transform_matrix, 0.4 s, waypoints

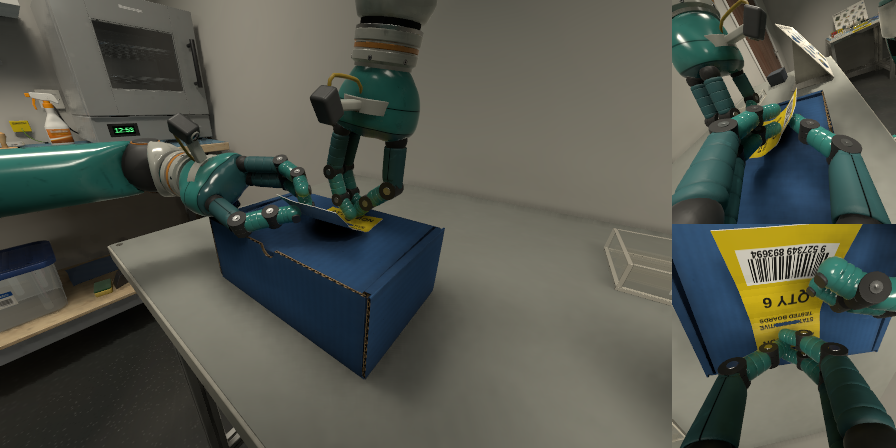R 374 290 955, 0 17 -98, -22 96 17, 0, tips 0 -2 143, 12 2 146, -12 3 145. L 294 306 972, 43 -90 -8, -82 -35 -45, 7, tips 0 14 145, 12 -12 147, -12 -10 147. Base. Head 51 24. Camera 165 72 1066, 57 71 -41, 78 -62 0
right matrix: -0.976 -0.218 -0.003 0.374 -0.215 0.961 0.175 0.290 -0.035 0.171 -0.985 0.955; gripper: 0.000; thumb: 0.000 -0.002 0.143; index: 0.012 0.002 0.146; middle: -0.012 0.003 0.145
left matrix: -0.376 -0.818 0.435 0.294 -0.264 -0.355 -0.897 0.306 0.888 -0.452 -0.083 0.972; gripper: 0.007; thumb: 0.000 0.014 0.145; index: 0.012 -0.012 0.147; middle: -0.012 -0.010 0.147
base: 0.000 0.000 0.000
head: 0.898 0.420

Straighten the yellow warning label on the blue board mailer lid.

right matrix: -0.976 -0.217 -0.002 0.374 -0.214 0.961 0.173 0.290 -0.036 0.169 -0.985 0.953; thumb: 0.000 0.010 0.137; index: 0.012 -0.009 0.140; middle: -0.012 -0.006 0.141
left matrix: -0.378 -0.822 0.427 0.295 -0.261 -0.348 -0.901 0.306 0.889 -0.451 -0.083 0.972; gripper: 0.000; thumb: 0.000 0.007 0.145; index: 0.012 -0.004 0.147; middle: -0.012 -0.004 0.146
